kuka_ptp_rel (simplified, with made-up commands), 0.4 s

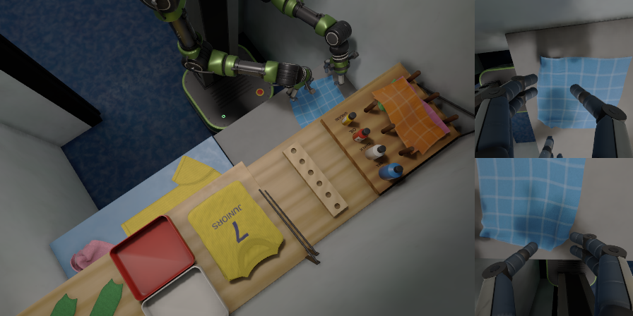R joints -41 1 99 30 -68 120, 410 119 77, 17 6 -98, 7 -100 -5, 50, tips 0 -34 146, 12 33 147, -12 33 146. L joints 12 -15 117 14 -63 153, 431 279 78, 2 6 -100, 98 -20 1, 50, tips 0 34 145, 12 -33 147, -12 -33 147. Torso joints 619. Base. Camera 700 -405 1376, -16 10 -98, 57 82 0

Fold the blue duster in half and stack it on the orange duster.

R: PTP_REL {A1 2.07, A2 0.85, A3 -1.54, A4 4.32, A5 -6.05, A6 -14.68}
R: GRIP(50.0)
L: PTP_REL {A1 -0.54, A2 1.56, A3 -1.77, A4 -0.38, A5 -0.01, A6 1.25}
L: GRIP(50.6)
